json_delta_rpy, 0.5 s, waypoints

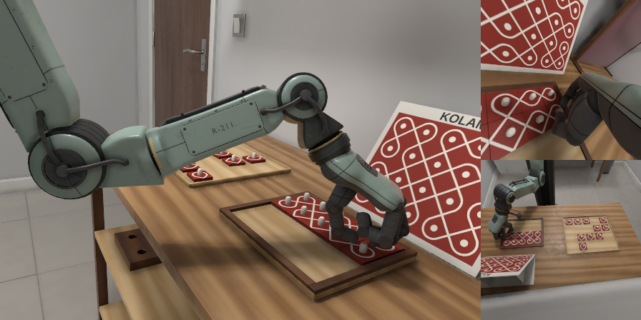R 539 -381 31, -1 -3 -100, 47 -88 3, 5, tips 22 39 128, 24 74 130, 8 52 87, -13 49 78. Base. Camera 13 -619 340, 66 68 -31, 73 -68 7

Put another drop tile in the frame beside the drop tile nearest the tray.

{"arm": {"position": {"x": 5.0, "y": 80.2, "z": 28.8}, "rotation": {"roll": 1.0, "pitch": -0.2, "yaw": 12.2}, "grip": 0.05, "thumb": {"thumb_x": 0.0, "thumb_y": 0.0, "thumb_z": 1.0}, "index": {"index_x": -0.1, "index_y": 0.9, "index_z": 1.0}, "middle": {"middle_x": 0.0, "middle_y": -0.1, "middle_z": 1.4}, "ring": {"ring_x": 0.0, "ring_y": -0.2, "ring_z": 1.1}}}
